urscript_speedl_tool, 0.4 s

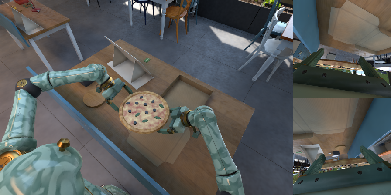R 89 647 343, -63 71 32, -46 -1 -89, 110. L -102 644 445, 62 72 -33, 47 -1 88, 110. Base. Camera 924, 0 80 60, 100 0 0

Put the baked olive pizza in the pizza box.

speedl(in_tool([0.000, 0.000, 0.000, 0.00, 0.00, 0.00]), a=5) # right
rq_move(0) # right
speedl(in_tool([0.000, 0.000, 0.000, 0.00, 0.00, 0.00]), a=5) # left
rq_move(0) # left
set_base([-0.008, -0.042, 0.023])
